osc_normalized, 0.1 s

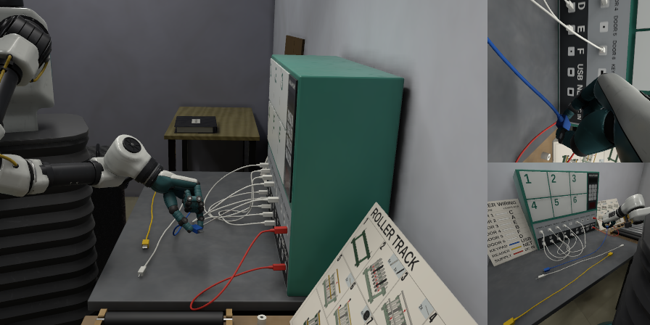R 329 -431 937, 19 -63 -75, 96 28 0, 5, tips 15 33 124, 15 62 126, 7 45 62, -10 43 56, -22 42 51. Base. Camera 20 -1397 1386, 39 88 -28, 92 -40 2

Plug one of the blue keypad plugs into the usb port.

[0.094, 0.049, 0.004, -0.002, 0.000, 0.100, 1.00, 0.006, 0.012, -0.004, 0.007, -0.007, -0.002, 0.000, 0.000, 0.000, 0.000, 0.000, 0.000, 0.000, 0.000, 0.000, 0.000, 0.000, 0.000]
